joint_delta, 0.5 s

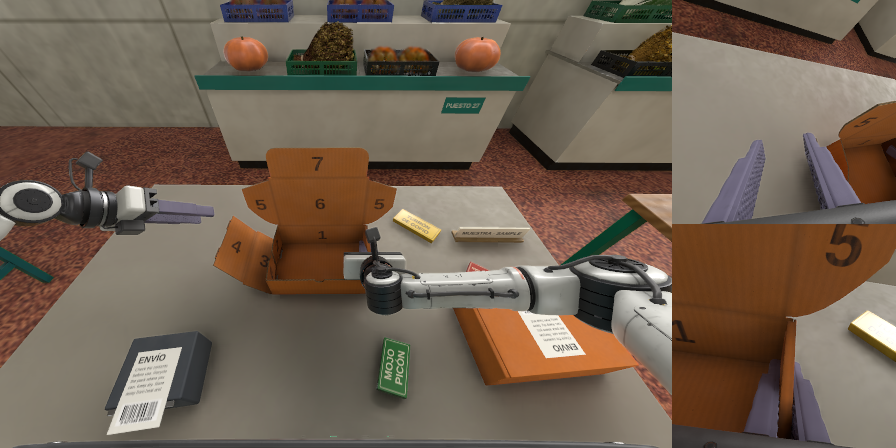R joints 58 28 -99 106 0 -78 98, 542 -81 30, 81 0 -58, 0 -100 0, 9. L joints 42 76 -52 99 105 -40 11, 548 327 146, 56 -50 -66, -10 -83 54, 45. Torso joints 389. Base. Head 0 48. Camera 147 0 556, 67 0 -74, 0 -100 0

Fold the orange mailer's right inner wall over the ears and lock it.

R487494490483468503519499 L458442415515334661679500
